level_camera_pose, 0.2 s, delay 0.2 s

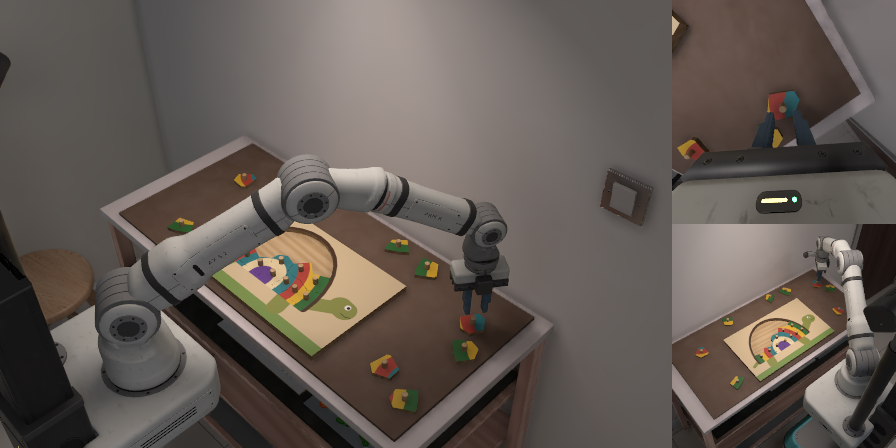R 259 1197 1158, 0 100 -1, 99 0 13, 26. Base. Camera 2068, -2 64 77, 100 3 0
R565799539500600499599500513026 B500500500

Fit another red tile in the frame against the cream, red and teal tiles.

R564805540
